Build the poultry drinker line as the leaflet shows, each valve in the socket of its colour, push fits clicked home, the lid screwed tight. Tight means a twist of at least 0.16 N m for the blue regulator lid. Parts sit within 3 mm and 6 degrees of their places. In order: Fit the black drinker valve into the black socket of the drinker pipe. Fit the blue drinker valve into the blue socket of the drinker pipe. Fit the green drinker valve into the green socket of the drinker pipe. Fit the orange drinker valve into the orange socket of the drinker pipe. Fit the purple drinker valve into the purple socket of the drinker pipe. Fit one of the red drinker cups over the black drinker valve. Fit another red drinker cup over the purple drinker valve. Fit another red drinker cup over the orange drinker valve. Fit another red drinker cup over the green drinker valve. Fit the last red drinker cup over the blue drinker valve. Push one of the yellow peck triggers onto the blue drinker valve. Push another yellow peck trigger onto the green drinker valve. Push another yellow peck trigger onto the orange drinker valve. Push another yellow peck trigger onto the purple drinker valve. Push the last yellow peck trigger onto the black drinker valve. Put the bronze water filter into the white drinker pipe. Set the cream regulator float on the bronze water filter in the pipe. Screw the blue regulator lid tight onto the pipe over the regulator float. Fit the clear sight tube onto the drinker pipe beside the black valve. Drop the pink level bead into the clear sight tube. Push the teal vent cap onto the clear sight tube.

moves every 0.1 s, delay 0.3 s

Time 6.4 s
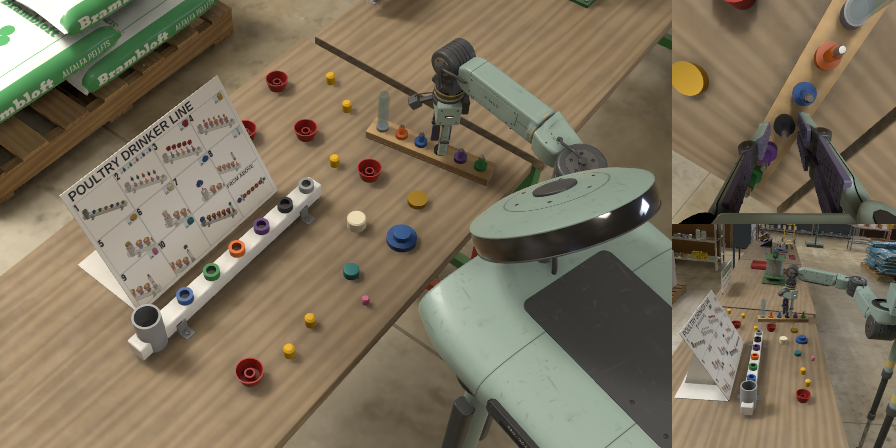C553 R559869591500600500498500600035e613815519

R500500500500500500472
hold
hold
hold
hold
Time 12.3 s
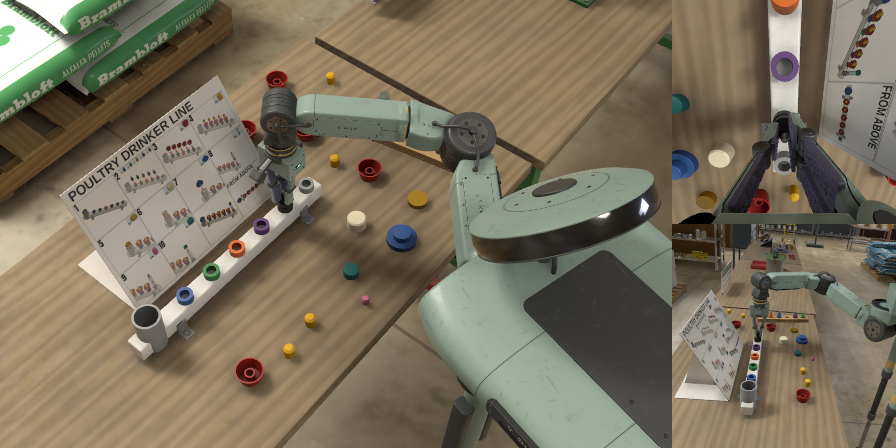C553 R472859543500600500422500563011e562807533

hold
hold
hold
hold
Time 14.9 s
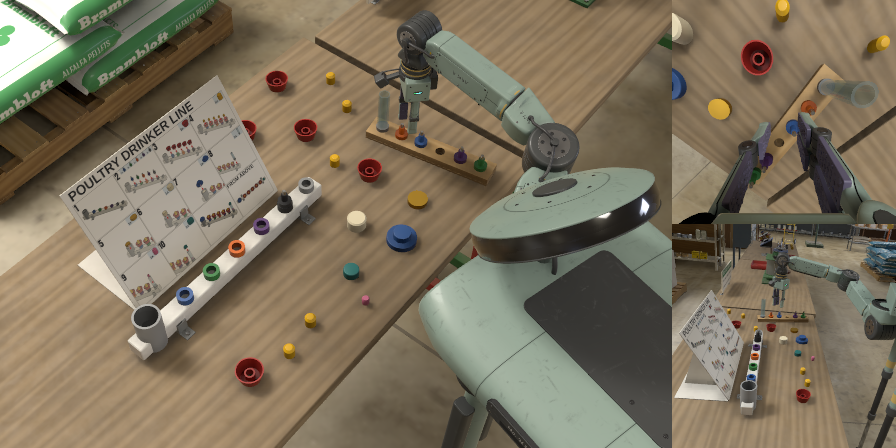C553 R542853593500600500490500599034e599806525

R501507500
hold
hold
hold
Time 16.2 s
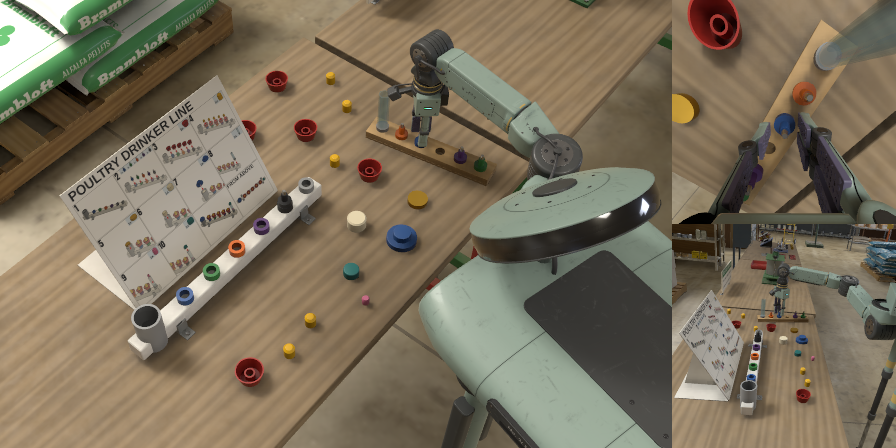C553 R548869597500600500498500600034e603815525

R500500500500500499472
hold
hold
hold
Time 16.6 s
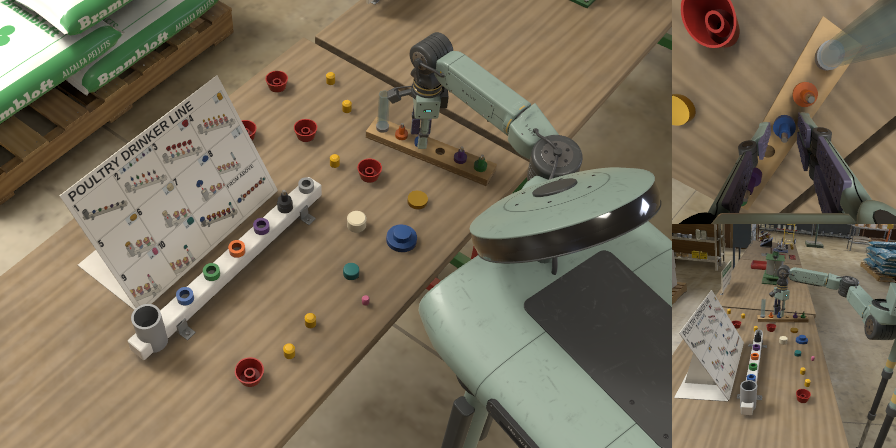C553 R548870597500600500498500600034e603815525

hold
hold
hold
hold
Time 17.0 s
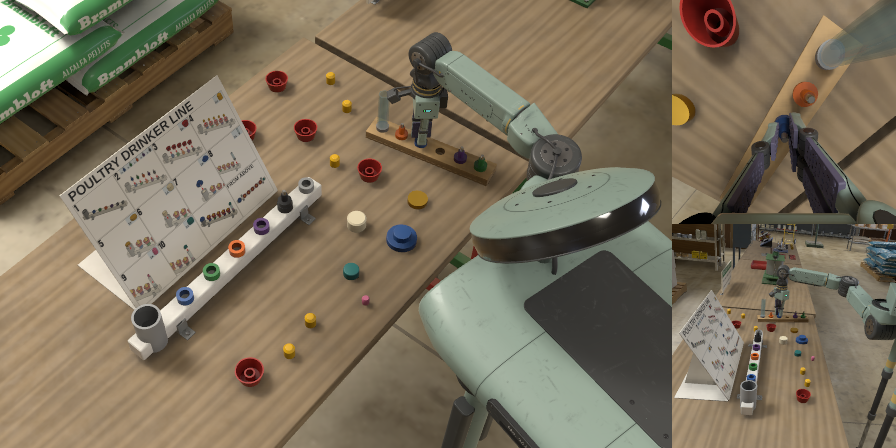C553 R548870597501600500498500600012e603815526

hold
hold
hold
hold
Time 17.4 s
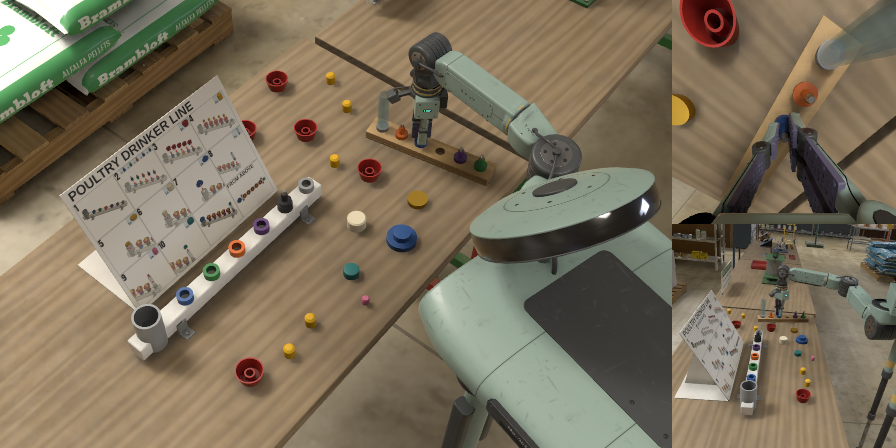C553 R548870597501600500498500600011e603815526

R500489500
R498479498
R489475490500498500500
R479477481500495500500
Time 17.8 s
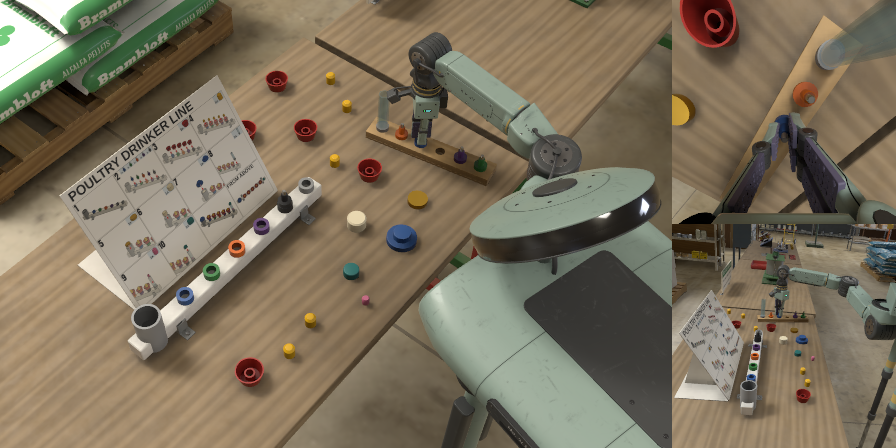C553 R548870597501600500498500600011e603815526

R469479473500493500500
R464483468499492500500
R461486465499492500500
R459488464499492501500
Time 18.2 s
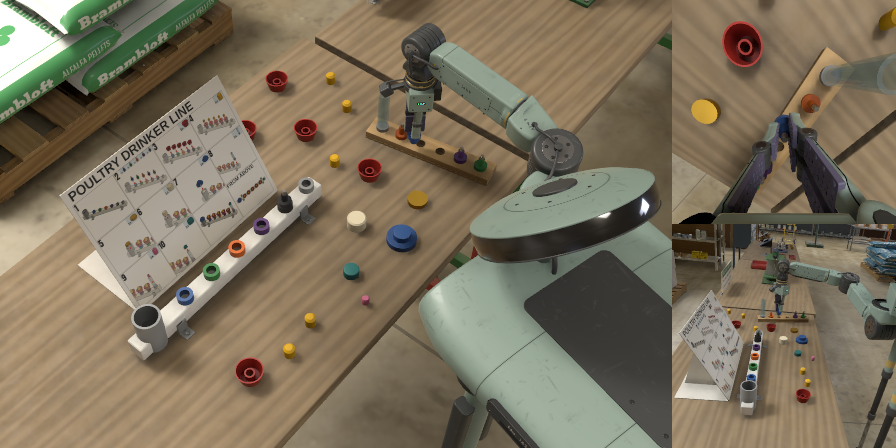C553 R542859592501600501493499600011e602810525

R459489464499492501500
R461490465500492500500
R461492465500492500500
R459492464499492500500
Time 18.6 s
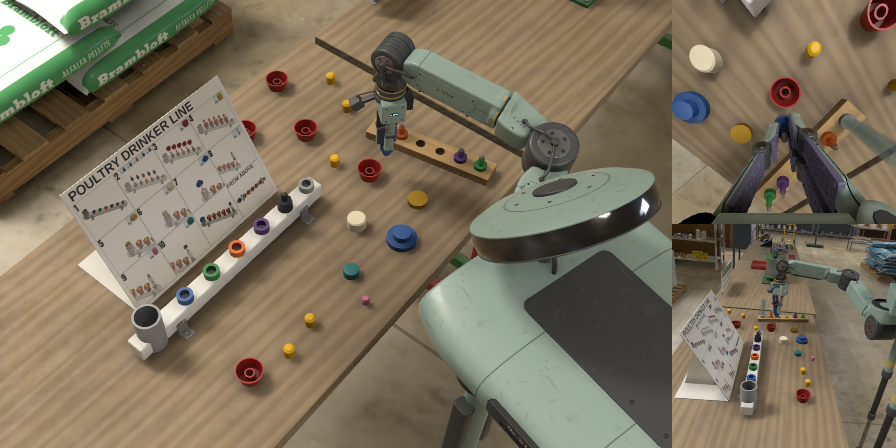C553 R525853576500600500481500598011e599806525

R459493464499492500500
R460494464499492500500
R460494464500492501500
R460494464500492501500
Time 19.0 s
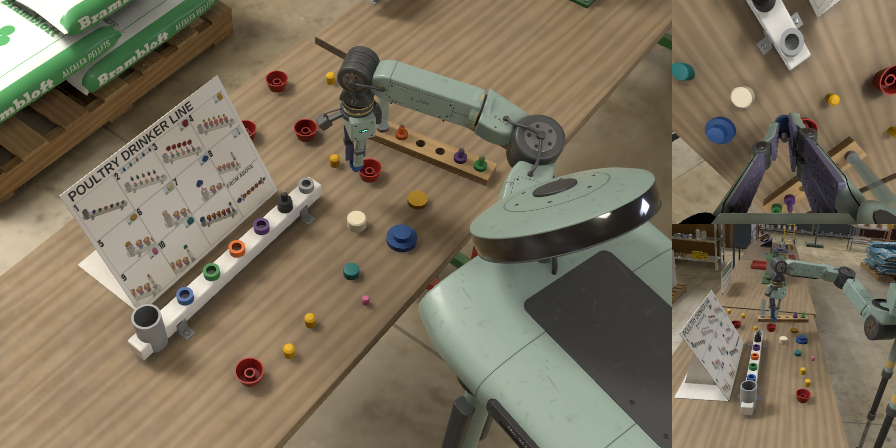C553 R508850561501600500469500595011e592802527

R459494464500492501500
R460495465500492500500
R460496464499492500500
R460497464499492500500
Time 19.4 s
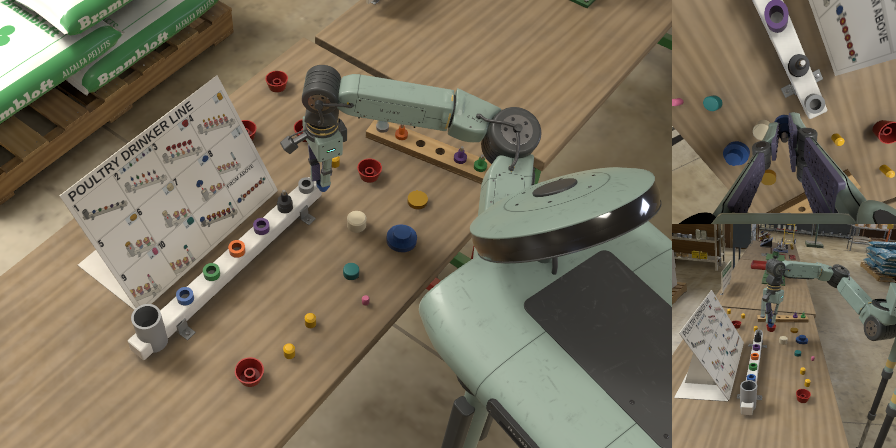C553 R491847545500600501458500591011e580799529

R459497464500492501500
R460497465500493501500
R460497464500492501500
R460498465500492500500
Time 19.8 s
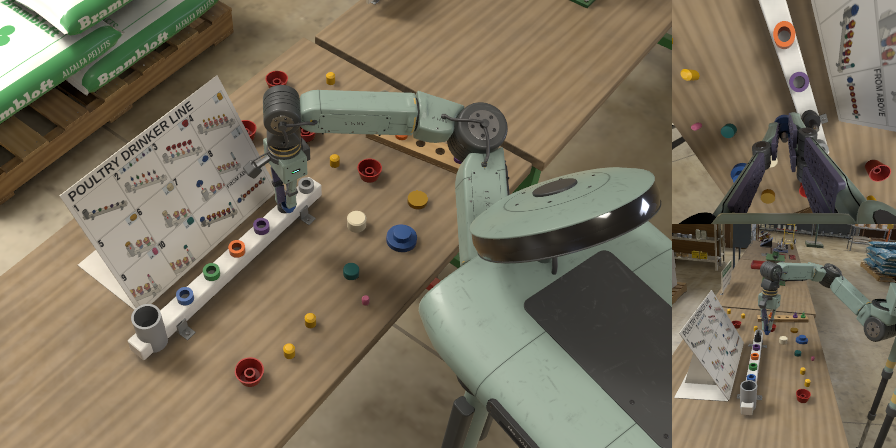C553 R473845529501600500447500585011e564797529

R459499464500492500500
R460500465500493501500
R460501464500492501500
R460502464500492501500
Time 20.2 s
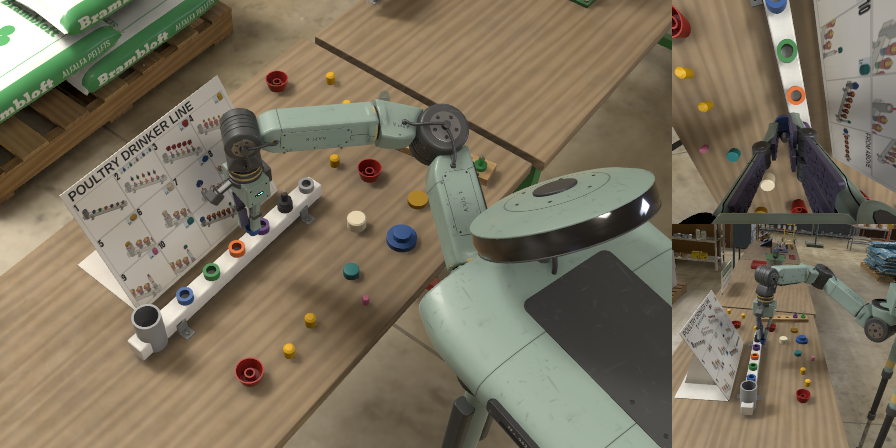C553 R456844513501600500438501578011e546796527

R461504465500492501500
R463506467500493501500
R468510471500494500500
R475513478500494500500
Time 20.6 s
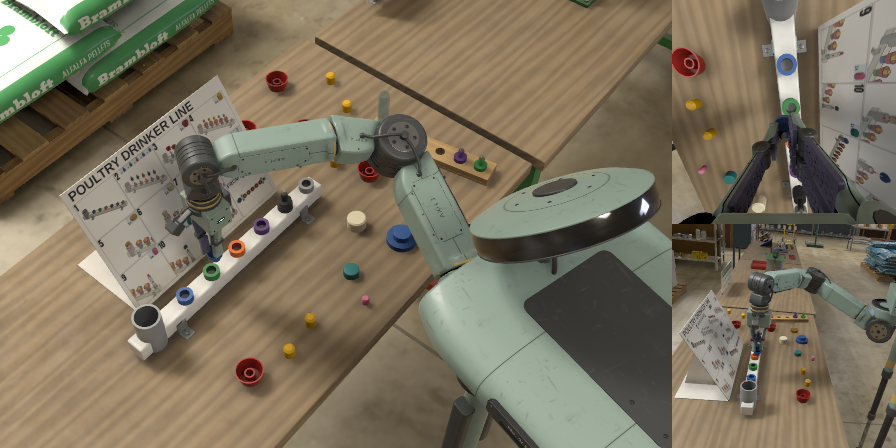C553 R438845497500600500429500570011e527797521

R485514487500496501500
R494512494
R499507499
hold
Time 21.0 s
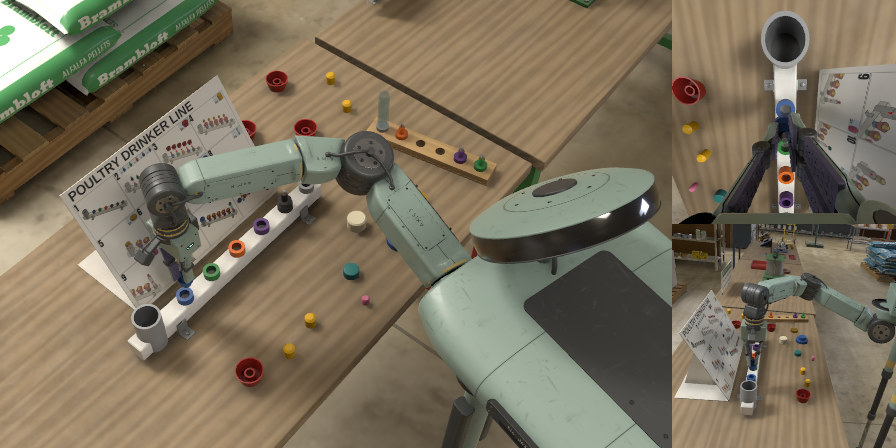C553 R426850486501600500423501563011e512799513

hold
R500500500
R500501500
R500506500
R500511500
R500513501
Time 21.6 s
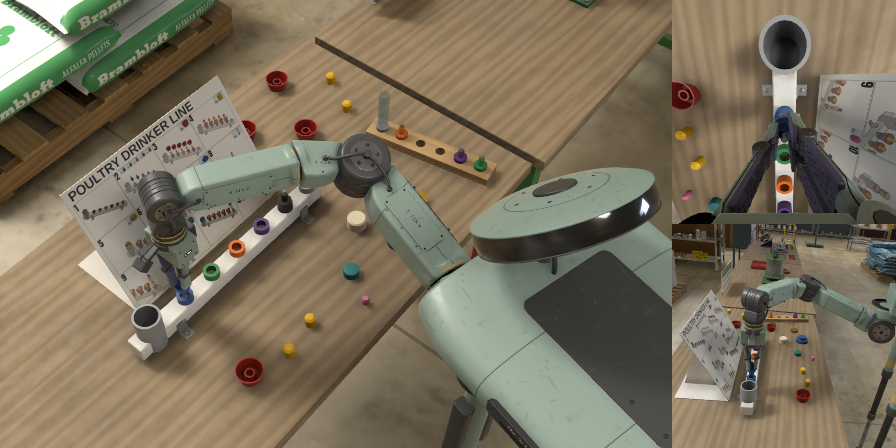C553 R425852485500600500422500563011e511801512

R500513500
R500513500
R500515500
R500517500
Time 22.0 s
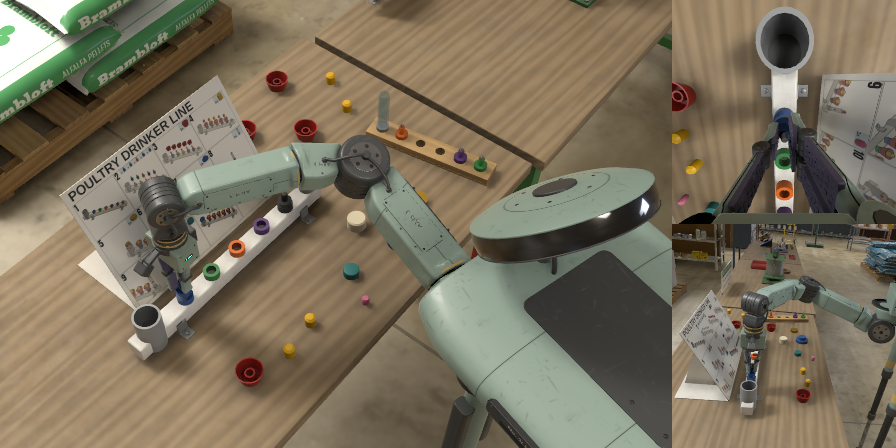C553 R425856485500600500422500563011e511803513

R500521500
R500521500
R500516500
R500509500
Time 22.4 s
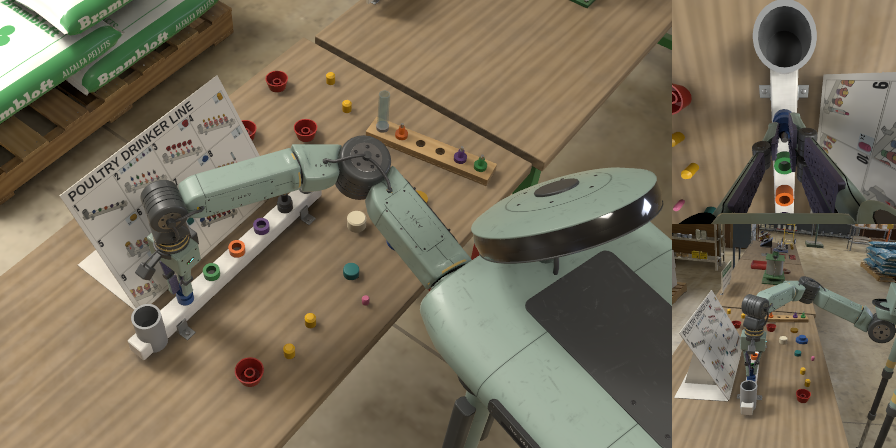C553 R425858485499600501422499563011e511804514

R500503500
R500499500500499499500
R500497500
hold
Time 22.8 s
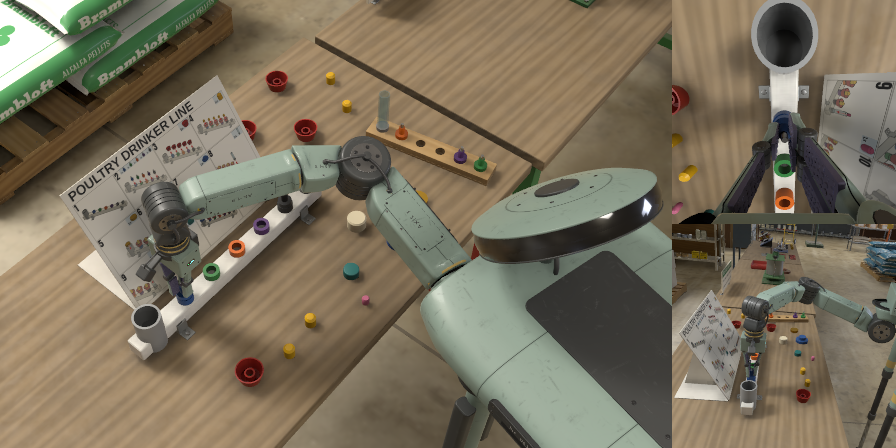C553 R425859485499600500423499563011e511804514

hold
R500497500500500500514
hold
hold
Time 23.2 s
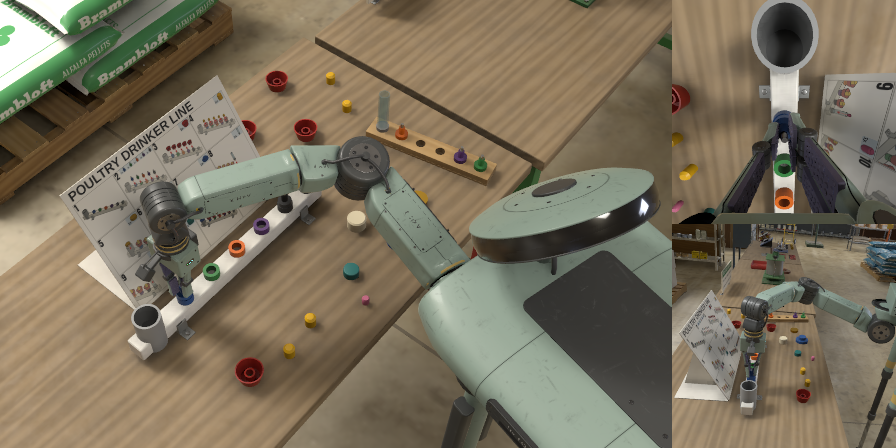C553 R425859485500600500422500563011e511804514

hold
hold
hold
hold
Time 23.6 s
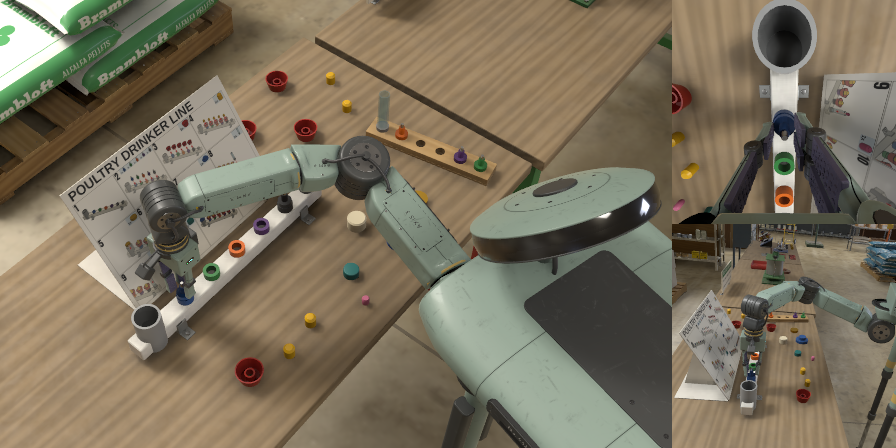C553 R425858485500600500422500563025e511804514

hold
R500489500
R502476501500500500509
R509467504500502500500
R517466510500504500500
R530472519500506500500
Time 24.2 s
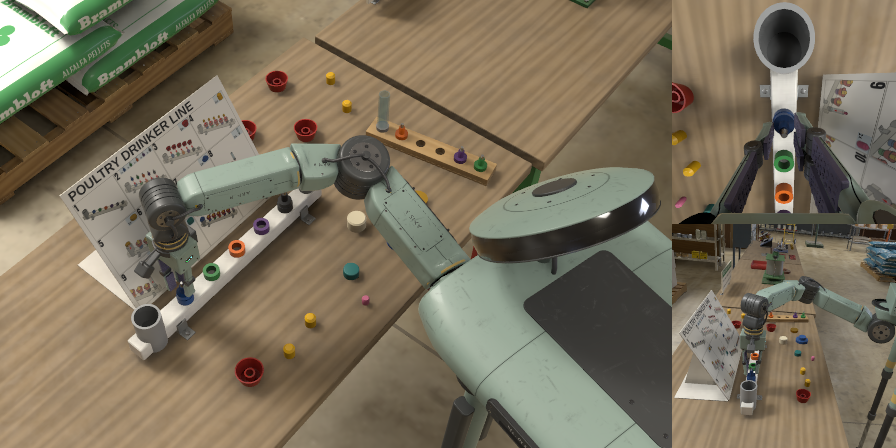C553 R425855485500600500422500563025e511803513

R541480525500507499500
R548487528500508499500
R547492527500507500500
R548495528499507499500
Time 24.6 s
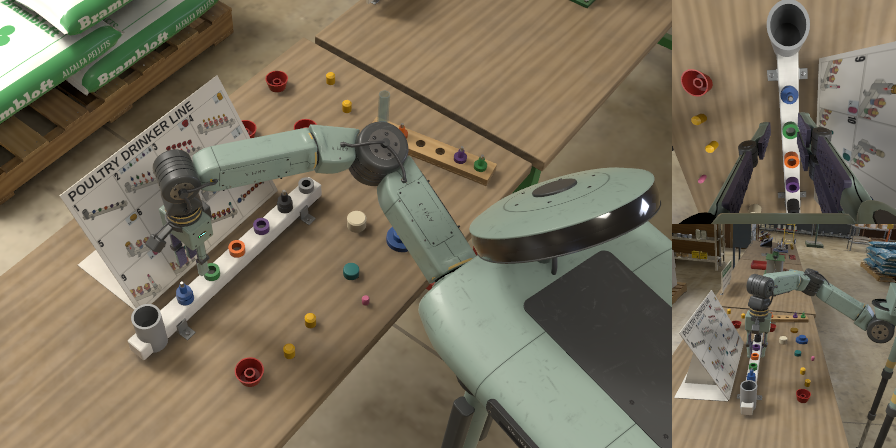C553 R435842491499600500427499568034e518796515

R548497529499508499500
R550499530500508499500
R548500528500507499500
R549501529500508499500
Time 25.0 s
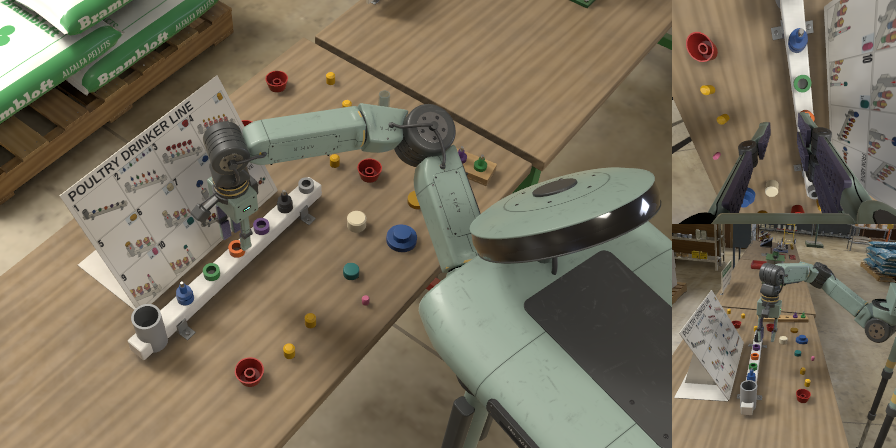C553 R456839503500600500435500576034e539793524

R549502529500508499500
R549503529500507499500
R548503529499507499500
R549504529499508500500
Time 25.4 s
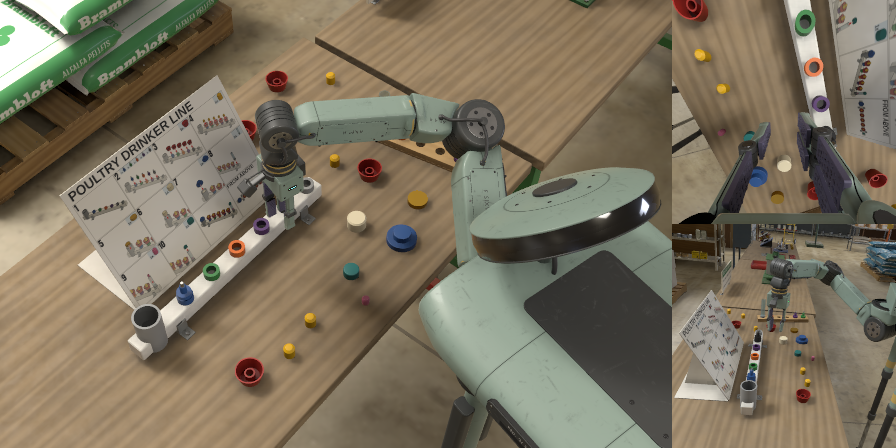C553 R476839516500600501444499583034e562793528

R548504528500508500500
R548505528500507499500
R548505529500507499500e541506486
R548506529500507499500
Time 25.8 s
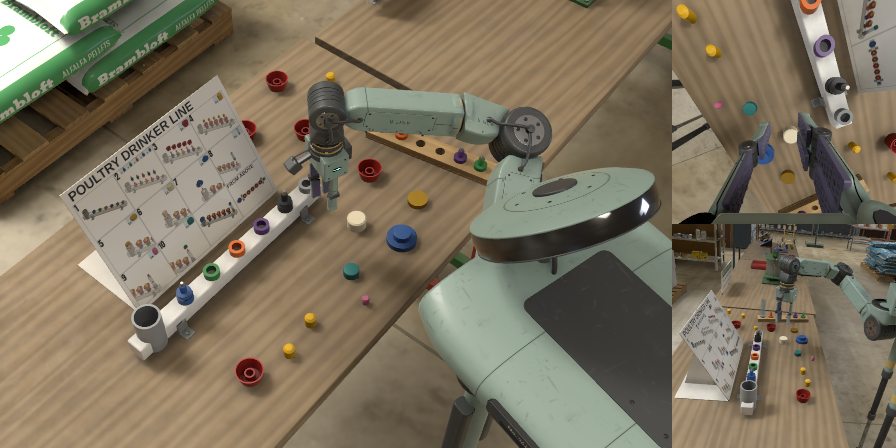C553 R497840529499600500454500589034e584797527

R549506529500508499500
R548507528500508499500
R547507528500507499500
R547507528501507500500
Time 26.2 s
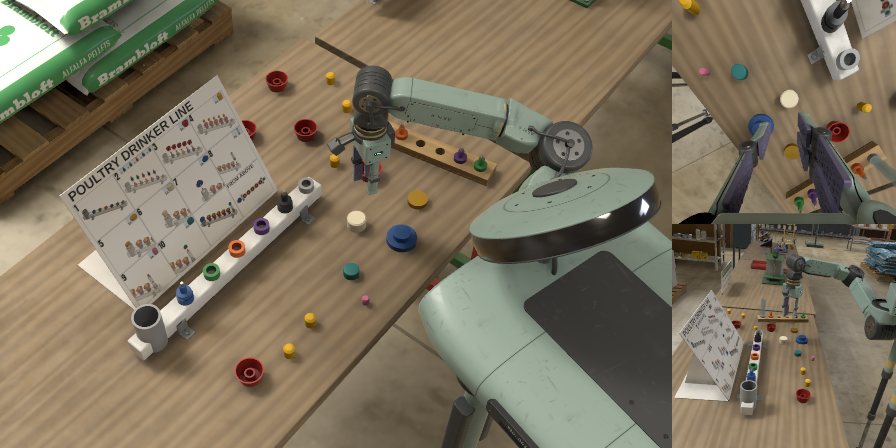C553 R518842541500600500464500593034e602800521

R547508528501507500500
R547509528500507499500e521494480
R547510528500508499500e518492481
R548509528501508499500e516500485
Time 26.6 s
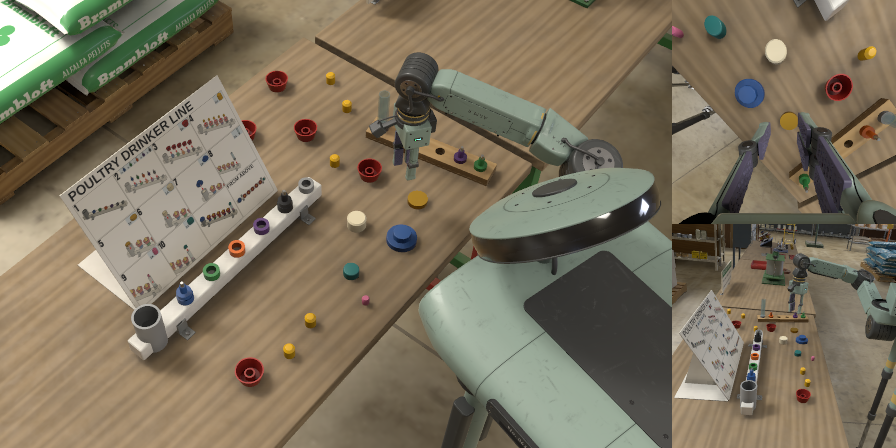C553 R539845554499600500474500597034e616805515

R547511527500507500500e514507489
R546512527500507500500e512509491
R544513526501507500500
R539514523501507499500
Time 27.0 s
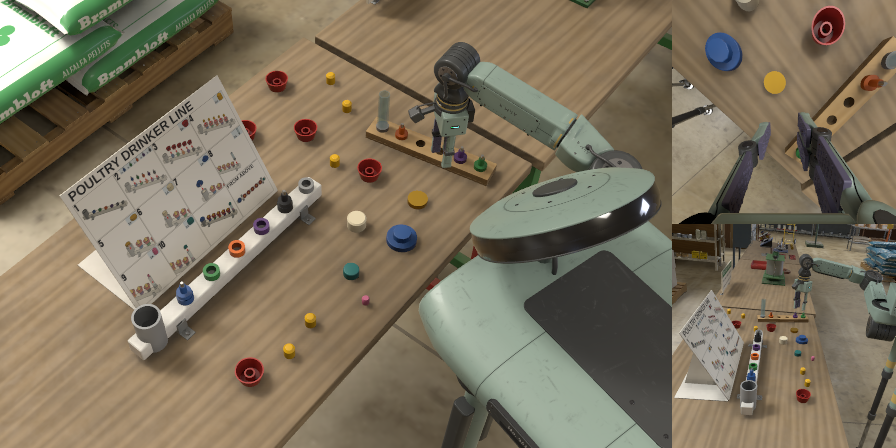C553 R560850566500600500486500599034e624805507

R530514518500505499500
R519514512500503499500
R509513505501502500500
R502507501501501500500
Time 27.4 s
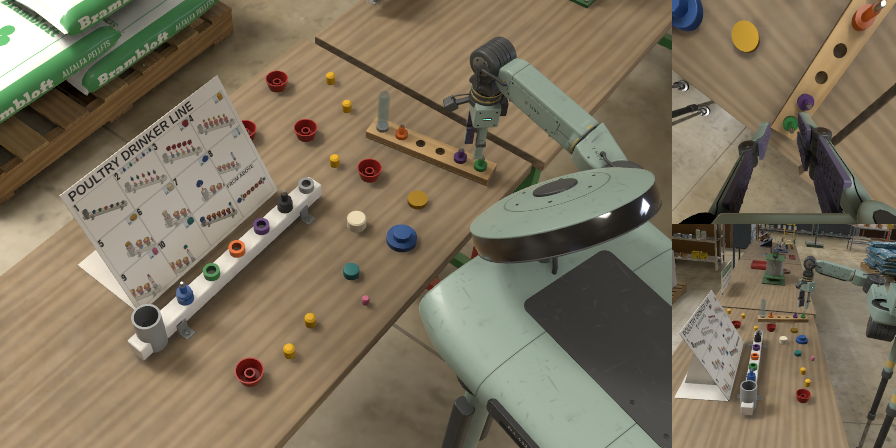C553 R577856577500600499496501600034e629809504

hold
hold
R499500500
hold
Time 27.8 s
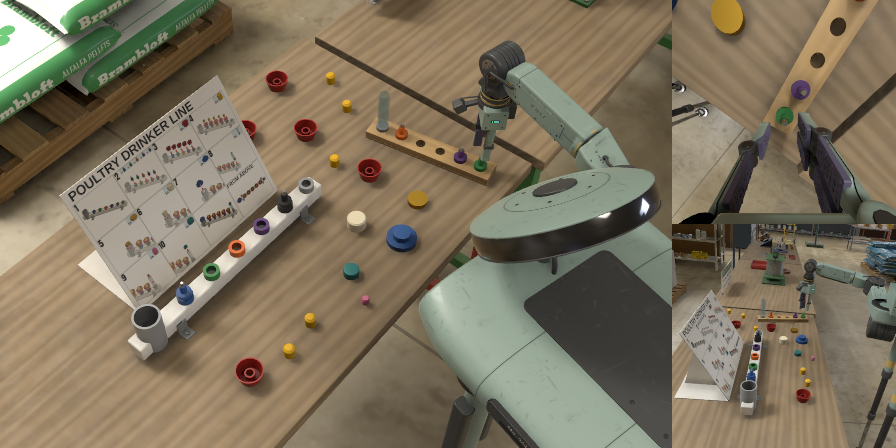C553 R581860579500600500498500600034e630812504

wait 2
R499508500
R499516500
R500520500
R500520500
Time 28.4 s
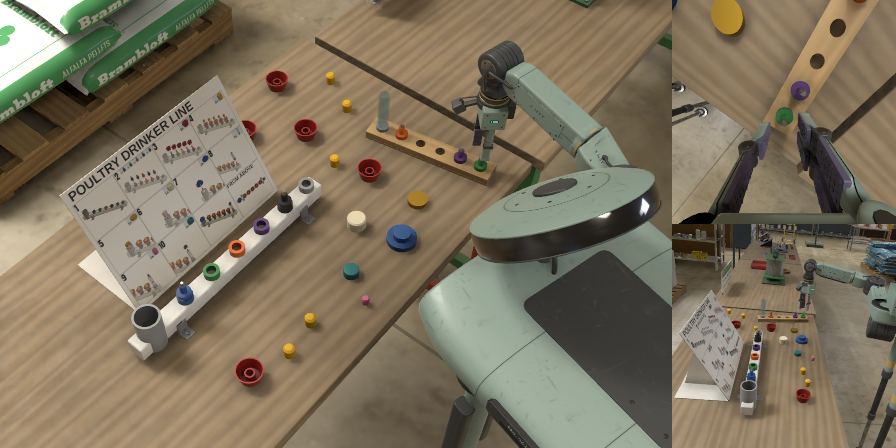C553 R581860579500600500498500600034e630812504

R500515500
R500510500
hold
R500502500
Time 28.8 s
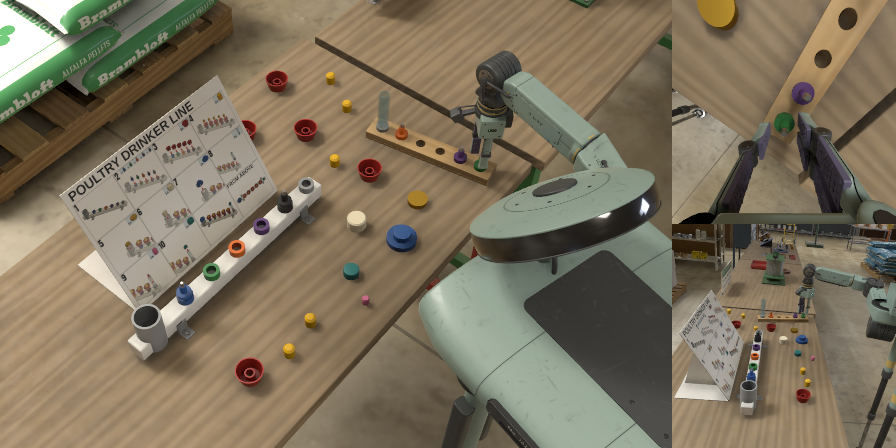C553 R581867579500600500498500600034e631815504

hold
R500500500500500500472
hold
hold
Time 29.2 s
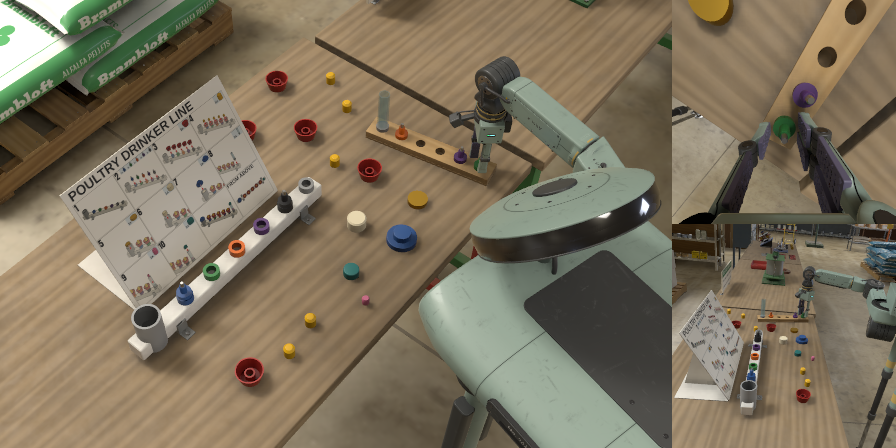C553 R581870579500600500498500600034e631817504

hold
hold
hold
hold
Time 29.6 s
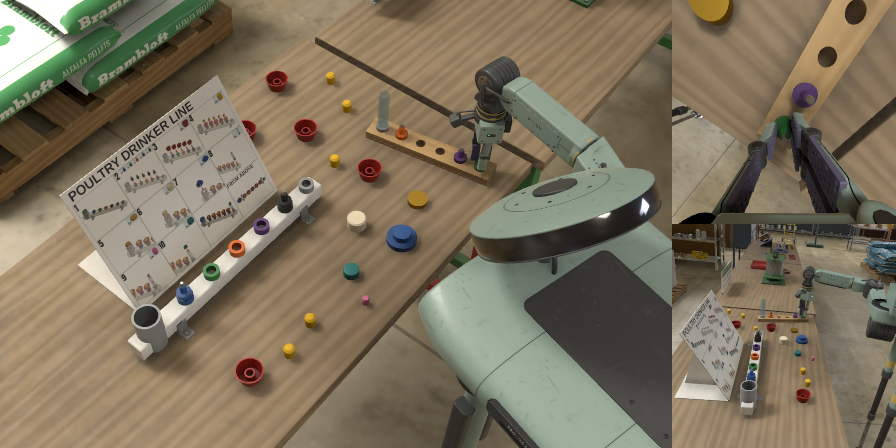C553 R581870579500600500498500600014e631817504

hold
hold
hold
hold
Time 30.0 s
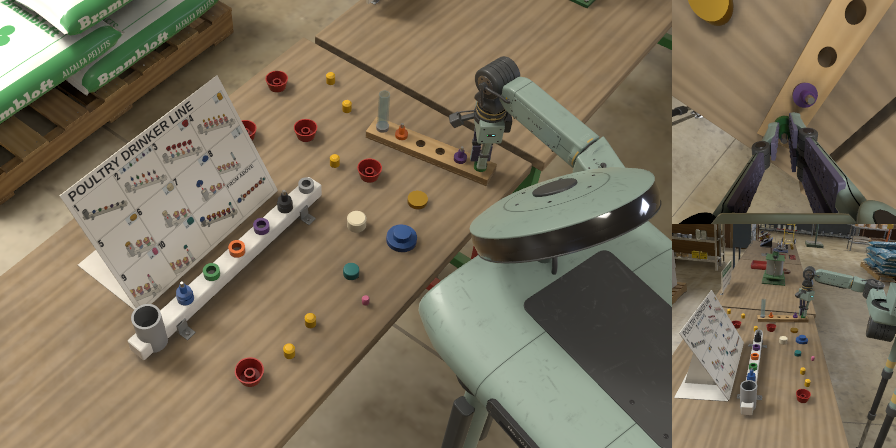C553 R581870579500600500498500600012e631817504

hold
R500489499
R498478498500499500500
R489469494500497500500
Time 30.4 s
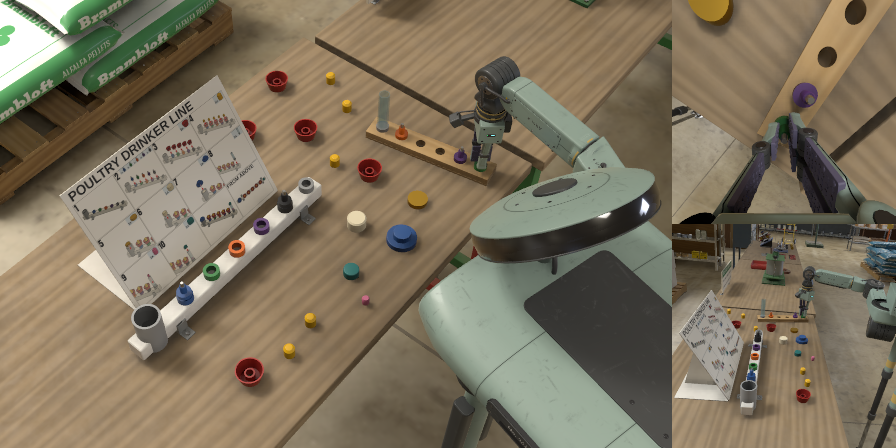C553 R581870579500600500498500600012e631817504

R478466489500494500500
R467470482500492500500
R460477478499492500500
R456483476499493500500
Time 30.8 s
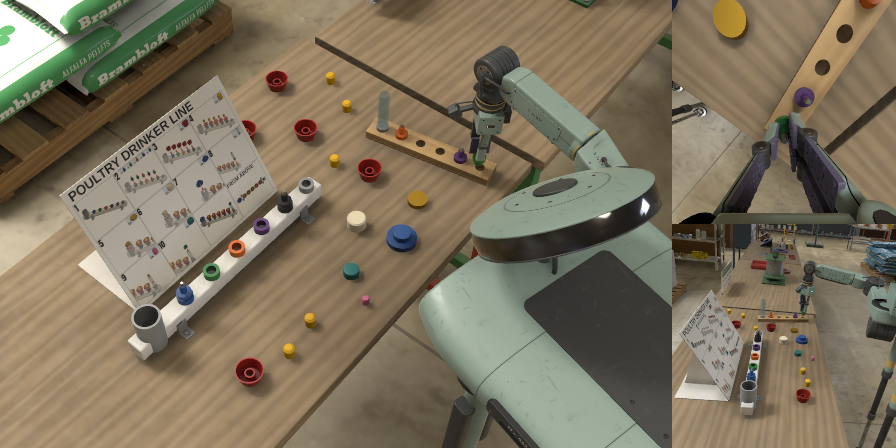C553 R577860577500600500495500600012e630813504

R453486475500492500500
R454489475500492500500
R454490475499492500500
R453492475499492501500
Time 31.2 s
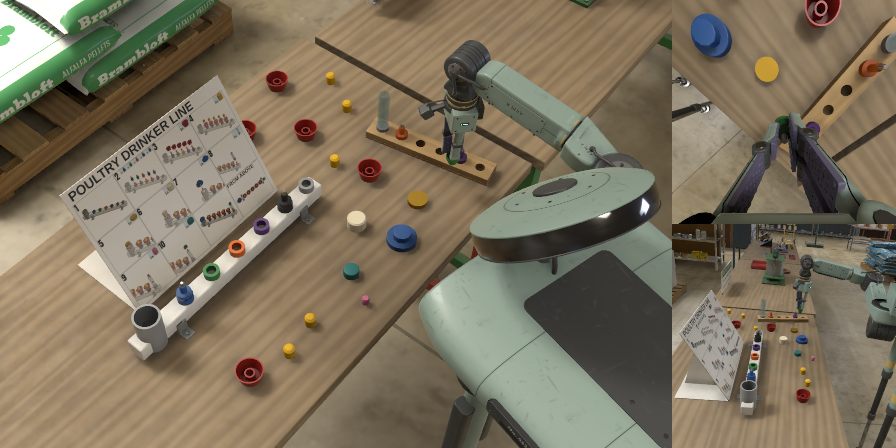C553 R560850568500600500483500599012e626806507

R452493475500492501500
R453495475500493500500
R453495474500492500500
R453496475499492501500
